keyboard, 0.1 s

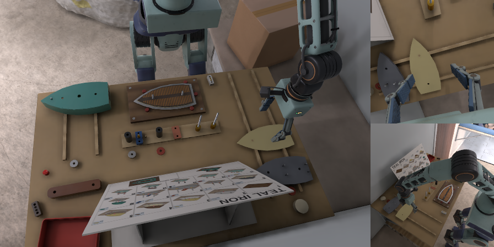R 332 676 360, -1 100 1, -19 -1 98, 104. Base. Camera 747, 7 89 46, 100 -7 0

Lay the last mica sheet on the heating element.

> d2 f4 s6
